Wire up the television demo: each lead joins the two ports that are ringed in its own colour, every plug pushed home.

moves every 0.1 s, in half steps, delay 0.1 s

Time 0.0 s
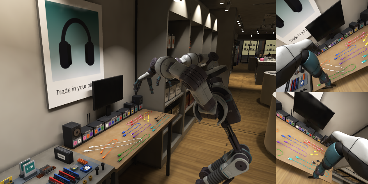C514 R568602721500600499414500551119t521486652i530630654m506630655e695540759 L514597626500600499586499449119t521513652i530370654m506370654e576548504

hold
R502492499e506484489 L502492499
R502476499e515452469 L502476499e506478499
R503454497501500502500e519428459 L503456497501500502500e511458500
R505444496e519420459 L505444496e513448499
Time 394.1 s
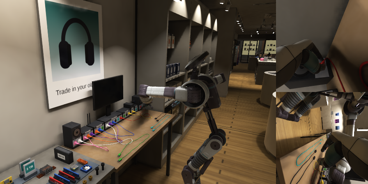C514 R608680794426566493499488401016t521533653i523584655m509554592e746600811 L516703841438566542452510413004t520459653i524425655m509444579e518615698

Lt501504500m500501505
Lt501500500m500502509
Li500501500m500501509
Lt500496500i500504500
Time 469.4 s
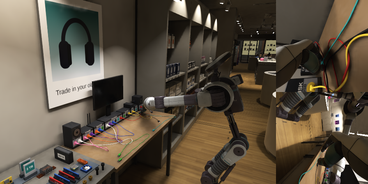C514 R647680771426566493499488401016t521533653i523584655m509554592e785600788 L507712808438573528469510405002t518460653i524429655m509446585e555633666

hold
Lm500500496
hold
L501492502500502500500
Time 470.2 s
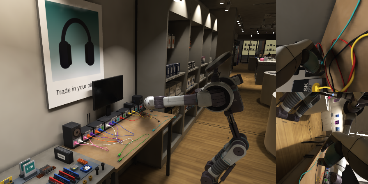C514 R646680771426566493499488401016t521533653i523584655m509554592e785600788 L507706809436569532464510407003t518460653i524429655m509444578e553632664

L499488507510516522500i502510496
L498496510510514518500t504487497i502512496
L492496512507510512500t503484496i502514495
L491498508503504507500t503489497i501509497
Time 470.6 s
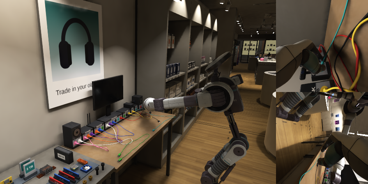C514 R646680771426567493499488401016t521533653i523584655m509554592e785600788 L507703812431557545452510413004t519460653i525429655m509444578e553636661

L497500503502502504500
hold
hold
hold
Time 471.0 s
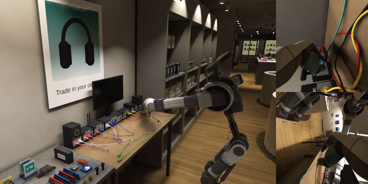C514 R646680771426566493499488401016t521533653i523584655m509554592e785600788 L506703812431555546451510414004t519460653i524428655m509444578e553637661

hold
hold
L500498500
Lt502490497
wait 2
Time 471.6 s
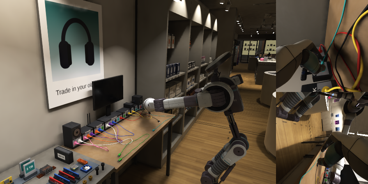C514 R646680771426566493499488401016t521533653i523584655m509554592e785600788 L506702812431555546451510414004t519460653i524429655m509444578e553637661

hold
L496500502502498499500
L493502503505498496500
L492504506507498495500
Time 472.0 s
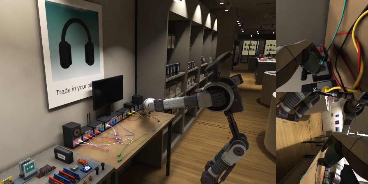C514 R646680771426566493499488401016t521533653i523584655m509554592e785600788 L506702812431555546451511413004t519461653i524429655m509444578e554638661

L492502506507496495500
L493502503
L492500501
hold
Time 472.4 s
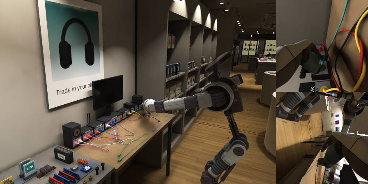C514 R646680771426567493499488401016t521533653i523584655m509554592e785600788 L504703813431556546453515413004t519461653i524429655m509444578e555640662

L499502503
L499502503
L496500502
hold
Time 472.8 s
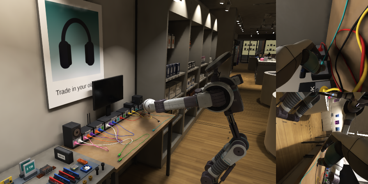C514 R646680771426566493499488401016t521533653i523584655m509554592e785600788 L504703814431556547453515413004t519461653i524429655m509444578e555639663

L496500502
Lt501490498
L496500500t501489498i502511497
L494500501t501487497i502513496
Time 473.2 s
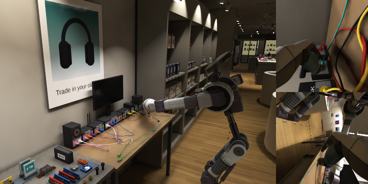C514 R647680771426566493499488401016t521533653i523584655m509554592e785600788 L503703814431556547453515413004t519461653i524429655m509444578e555639663

L494500502t501484496i502514495
L494500502t502482495i503516494
L492502501t502480494i503518493
Lt503478493i503519492
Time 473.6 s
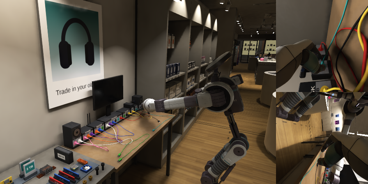C514 R647680771426566493499488401016t521533653i523584655m509554592e785600788 L503702814431556547453515413003t519461653i525430655m509444578e555639664

L492502501i502519493
L490502502t503479493
L498502501
hold
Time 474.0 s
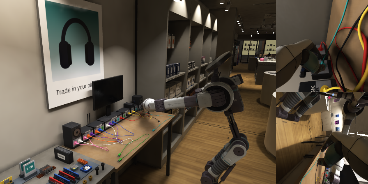C514 R647680771426566493499488401016t521533653i523584655m509554592e785600788 L503702814431556547453515413003t519460653i525429655m509444578e555638664

hold
hold
hold
hold
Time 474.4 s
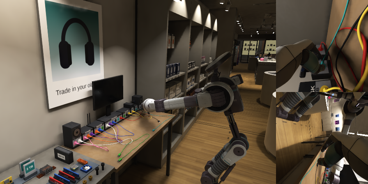C514 R647680771426566493499488401016t521533653i523584655m509554592e785600788 L503703814431556547453515413003t518460653i525429655m509444578e555639664

L497502503
Lt506472490i505527488
L496502502t506470489i505529487
L494502501
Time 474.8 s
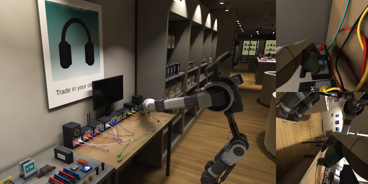C514 R647680771426566493499488401016t521533653i523584655m509554592e785600788 L503703814431556547453515413002t518460653i524430655m509444578e555639664

L492502501
L490502502
L490502502
L488502503
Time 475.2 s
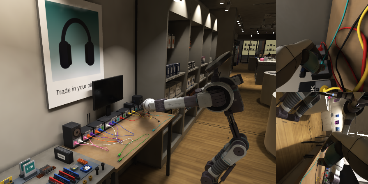C514 R647680771426566493499488401016t521533653i523584655m509554592e785600788 L503703814431556547453515413002t518459653i525430655m509444578e555638664

hold
hold
hold
L496504502
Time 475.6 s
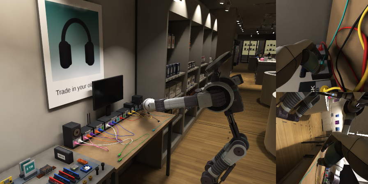C514 R647680771426566493499488401016t521533653i523584655m509554592e785600788 L503702814431556547453515413002t518459653i525430655m509444578e555638664

L501504502
L501504502
L498504501
hold
